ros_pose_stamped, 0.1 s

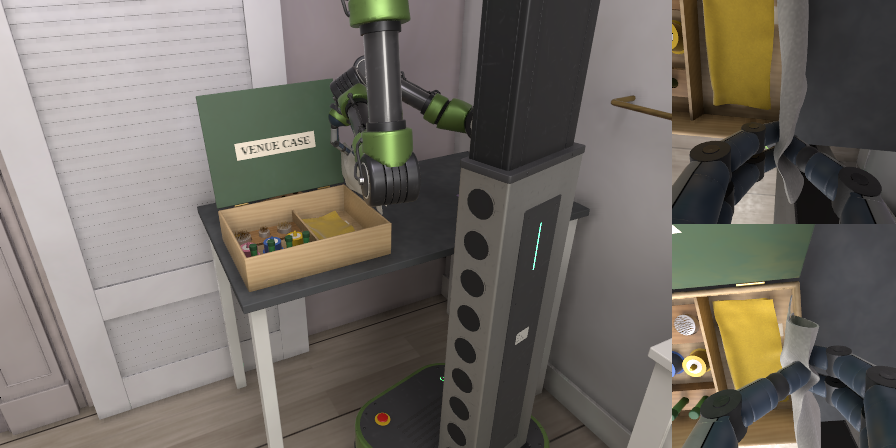R 431 37 223, 4 -1 -100, -22 -98 0, 0, tips 0 11 138, 12 21 145, -12 20 145. L 272 54 225, 1 -1 -100, -21 -98 0, 0, tips 0 5 146, 12 -5 147, -12 -5 148. Base. Camera -668 861 715, 72 -51 -46, -60 -80 -4
right_pose: {position: {x: 0.4313, y: 0.0366, z: 0.2234}, orientation: {x: 0.994, y: -0.109, z: 0.022, w: 0.002}}
right_gripper: {position: 0.0000}
right_thumb: {thumb_x: 0.0000, thumb_y: 0.0109, thumb_z: 0.1377}
right_index: {index_x: 0.0115, index_y: 0.0205, index_z: 0.1447}
right_middle: {middle_x: -0.0115, middle_y: 0.0196, middle_z: 0.1448}
left_pose: {position: {x: 0.2722, y: 0.0538, z: 0.2245}, orientation: {x: 0.994, y: -0.108, z: 0.006, w: 0.002}}
left_gripper: {position: 0.0000}
left_thumb: {thumb_x: 0.0000, thumb_y: 0.0047, thumb_z: 0.1458}
left_index: {index_x: 0.0115, index_y: -0.0051, index_z: 0.1467}
left_middle: {middle_x: -0.0115, middle_y: -0.0047, middle_z: 0.1476}
base: {forward: 0.0000, left: 0.0000, turn_left: 0.000}

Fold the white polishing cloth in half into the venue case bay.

right_pose: {position: {x: 0.4328, y: 0.0484, z: 0.2077}, orientation: {x: 0.994, y: -0.109, z: 0.028, w: 0.004}}
right_thumb: {thumb_x: 0.0000, thumb_y: 0.0241, thumb_z: 0.1273}
right_index: {index_x: 0.0115, index_y: 0.0019, index_z: 0.1377}
right_middle: {middle_x: -0.0115, middle_y: 0.0010, middle_z: 0.1376}
left_pose: {position: {x: 0.2739, y: 0.0645, z: 0.2078}, orientation: {x: 0.994, y: -0.107, z: 0.008, w: 0.000}}
left_thumb: {thumb_x: 0.0000, thumb_y: -0.0265, thumb_z: 0.1238}
left_index: {index_x: 0.0115, index_y: 0.0193, index_z: 0.1323}
left_middle: {middle_x: -0.0115, middle_y: 0.0217, middle_z: 0.1312}
